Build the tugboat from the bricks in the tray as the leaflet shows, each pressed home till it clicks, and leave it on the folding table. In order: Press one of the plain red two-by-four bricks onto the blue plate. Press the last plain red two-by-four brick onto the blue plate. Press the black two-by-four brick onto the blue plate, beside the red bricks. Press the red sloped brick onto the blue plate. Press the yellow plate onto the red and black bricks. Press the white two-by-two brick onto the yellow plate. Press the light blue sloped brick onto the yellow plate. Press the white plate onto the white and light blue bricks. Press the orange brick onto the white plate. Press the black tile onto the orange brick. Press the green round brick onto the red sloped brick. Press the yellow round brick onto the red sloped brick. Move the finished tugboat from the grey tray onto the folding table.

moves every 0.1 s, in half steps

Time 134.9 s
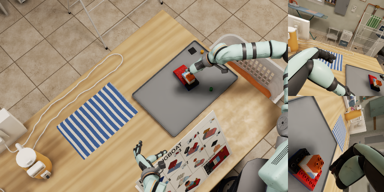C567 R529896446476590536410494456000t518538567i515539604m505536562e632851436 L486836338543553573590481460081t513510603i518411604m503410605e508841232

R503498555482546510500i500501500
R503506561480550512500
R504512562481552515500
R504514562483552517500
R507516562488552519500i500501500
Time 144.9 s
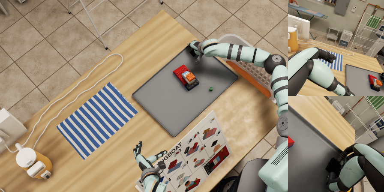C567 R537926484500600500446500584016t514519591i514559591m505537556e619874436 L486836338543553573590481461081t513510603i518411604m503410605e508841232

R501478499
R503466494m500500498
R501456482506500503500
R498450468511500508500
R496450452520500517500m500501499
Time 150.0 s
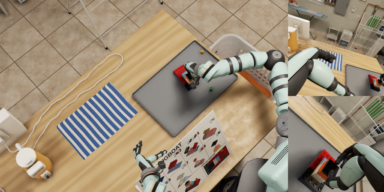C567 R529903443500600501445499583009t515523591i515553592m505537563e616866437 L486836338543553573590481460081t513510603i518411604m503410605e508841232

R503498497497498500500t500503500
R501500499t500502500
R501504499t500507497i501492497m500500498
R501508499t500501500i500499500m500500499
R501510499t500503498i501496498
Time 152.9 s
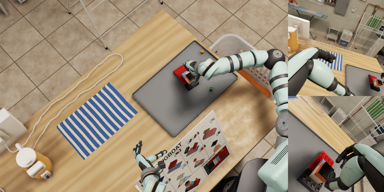C567 R529899443500600500444500583015t514520590i514559592m505536562e616864437 L486836338543553573590481460081t513510603i518411604m503410605e508841232

Rt500490510i500513511m499504519
Rt500478514i503523513m499524537
Rt501472510i505525508m500546538
Rt500479504m501545525
Rt499489500i504507500m501534508
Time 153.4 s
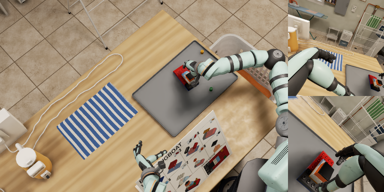C567 R529899443500600500444500583073t515494604i518587605m505573605e616864437 L486836338543553573590481461081t513510603i518411604m503410605e508841232

Rt498495499i502502499m501516500
hold
hold
hold
R511476494500494500500t500502501i501499500m500497500
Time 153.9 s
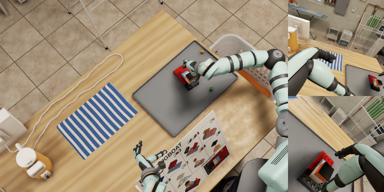C567 R529899443500600500444500583081t513490603i519585605m505589605e616864437 L486836338543553573590481460081t513510603i518411604m503410605e508841232

R524460490500484500500t500508501i501494500m500491500
R542476482500470500500t500511501i500491499m500487500
R560500475500458500500t500512501i500493499m500488500
R573518470500448500500i500492499m500488500
R577532469500444500500t500506499i500489500m500488500
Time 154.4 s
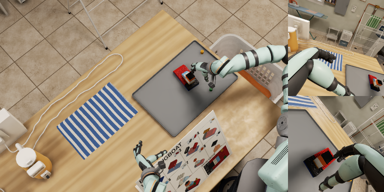C567 R542897438500600500421500561059t513503606i520575605m505574605e634851436 L486836338544553573590481460081t513510603i518411604m503410605e508841232

R569542469500448500500t500503498i500488500m500488500e546348447
R553546471500458500500t500507499i500488500m500488500
R534544482499474501500t500511500i500495500m500495500
R515542493t500512500i500495500m500495500
R507526498499498499500t500511500i500496500m500497500
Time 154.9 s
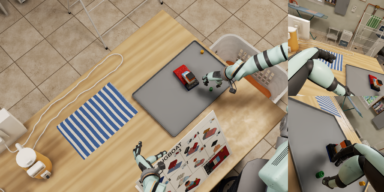C567 R553910432499600500406499533035t513513605i520561605m505561605e640830428 L485836337544552573590481461081t513510603i518411604m503410605e508841232

Rt500507499i500494499m500494499
Rt499500500i500498500m500499500
Rt500502500i500499500m500499500
Rt501514496i499493498m500494498
Rt500502500i500501500m500501500
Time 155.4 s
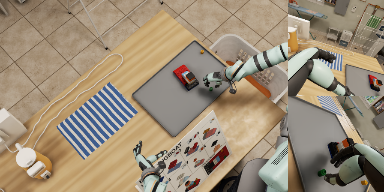C567 R554911432500600500406500533022t513521604i520556605m505556605e640831428 L486836337543553573590481461081t513510603i518411604m503410605e508841232

R503500500
R503512500
R501524499
R501528499
R501526499
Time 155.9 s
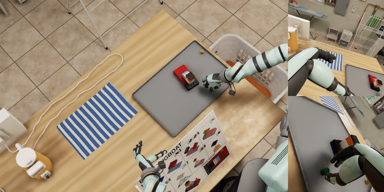C567 R553916432500600500406500533024t513521604i520558605m505558605e641837431 L486836338543553573590481461081t513510603i518411604m503410605e508841232

R503520497
R503514497
R503506497
hold
hold
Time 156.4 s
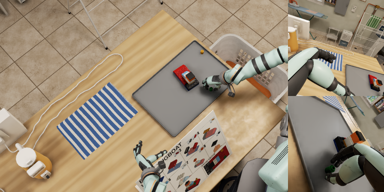C567 R553920432500600500406500533024t513521604i520558605m505558605e641841432 L486836338543553573590481461081t513510603i518411604m503410605e508841232

R501498499500498500500t500502500i500498500m500498500
Rt500505500i500495500m500496500
R503496497
Rt500504500i500495500m500496500
Rt500504500i500495500m500496500
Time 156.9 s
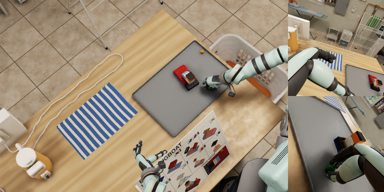C567 R553920432500600500405500532015t513526604i520553605m505554605e641842432 L486836338543553573590481461081t513510603i518411604m503410605e508841232

Rt500504500i500495500m500496500
Rt500504500i500495500m500496500
Rt500499500i500500499m500496500
Ri500501499m500495500
Rt501508498i499495499m500498499
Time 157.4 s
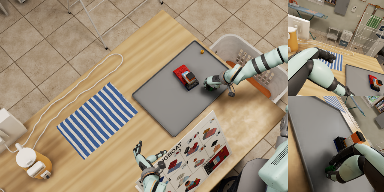C567 R553920432500600500405500532012t513525605i520551605m505548605e641841432 L486836338543553573590481461081t513510603i518411604m503410605e508841232

Rt502517495i498491498m500496498
Rt501515496i499493499m500498498
Rt501514495i499493497m499496497
Rt501514495i498492497m499495497
hold
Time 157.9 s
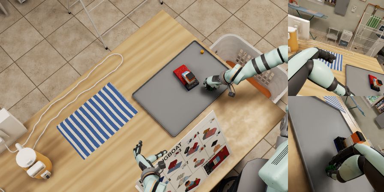C567 R553920432500600500405500532008t512529604i520550606m505549604e641842432 L486836338543553573590481461081t513510603i518411604m503410605e508841232

Ri498491497
hold
R501494499
R501474499
R501448499
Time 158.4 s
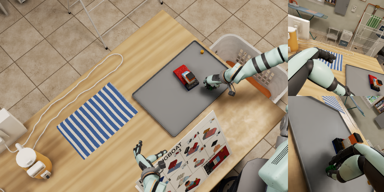C567 R553917433500600500405500532008t512529604i521550606m505549604e641839432 L486836338543553573590481461081t513510603i518411604m503410605e508841232

R496428504504502504500
R486418512510502510500
R474430525516504518500
R460448539523506525500
R443460556519508521500t503515495i498490496m500494498
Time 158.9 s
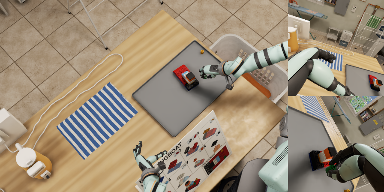C567 R545899440486598514408482534008t512529604i521550606m505549604e641828427 L486836337543553573590481460081t513510603i518411604m503410605e508841232

R431468569507510510500t503517494i497489496m500493497e484638554
R429482576496512499500t504519493i497488495
R428496572487510490500
R436512555481506482500
R453526535478504476500
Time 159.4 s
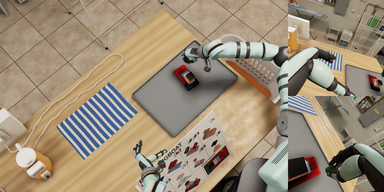C567 R526898459495600504410494544007t512529604i520550605m505549605e626861437 L486836338543553573590481461081t513510603i518411604m503410605e508841232

R473544516485502483500
R490556504
R499546501t503516494i498489496m500494497
R501532499t502513495i498490496m500496498
R500516497
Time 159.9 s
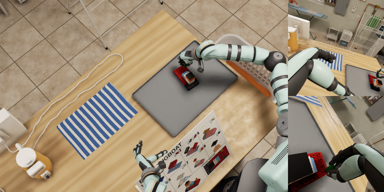C567 R524910461500600500410500544008t512529604i520549605m505549605e618869437 L486836338543553573590481461081t513510603i518411604m503410605e508841231

hold
Rt503513496
R503496497
R504496498499500501500
R506502497494500506500
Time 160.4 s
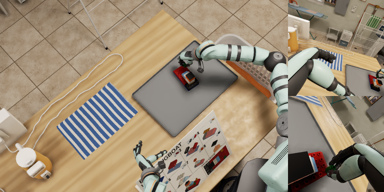C567 R524911461499600499410500544008t512529604i520549605m505549604e618869437 L486836338543553573590481460081t513510603i518411604m503410605e508841232

R507508498492500509500
R504504498
R501502499
R500500497499500501500
R501500496
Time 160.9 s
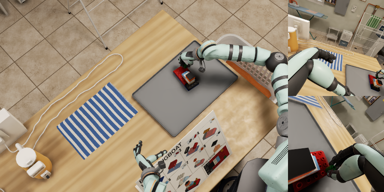C567 R524913461495600495410498544008t512528604i520549605m505549604e620871437 L486836338543553573590481461081t513510603i518411604m503410605e508841232

hold
hold
R501498499501500499500t503516494i498489496m500495498
R501500499501500496500t503518494i498488496
R500504497t503518493
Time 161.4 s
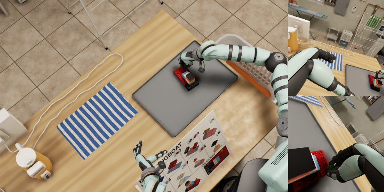C567 R524913461497600496410499544007t513529604i521549605m505549604e619871437 L486836338543553573590481461081t513510603i518411604m503410605e508841232

R500506497t503520492i497486494m500493497
R501506499t504522490i496485493m500491496
R503506497t504525489i496484493m499490496
R503508497
R501508499
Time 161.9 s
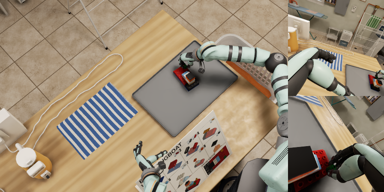C567 R524914461497600496410499544006t512530604i522548605m504549605e619871437 L486836337543553573590481460081t513510603i518411604m503410605e508841232

Rt505524489
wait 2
R501500499t502512496i497492497m500495498
R503494497t499500500i500499500m500499500
R503492497t500499500i500501500m500501500
Rt500498500i500501500m500502500
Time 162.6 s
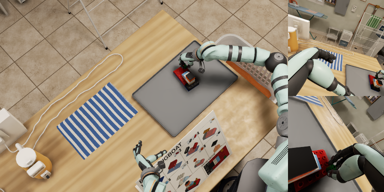C567 R524914461497600496410500544008t511528604i523549606m504549605e619871437 L485836338544553573590481461081t513510603i518411604m503410605e508841232

Rt500498500i500502500m500503500
R503490497t500501500i499499500m500500499
R506470503504498501500t500496500i500506499m500505500
R513452510507496504500t501494500i499507499m501507500
R529458522514492511500i499507499m501506500
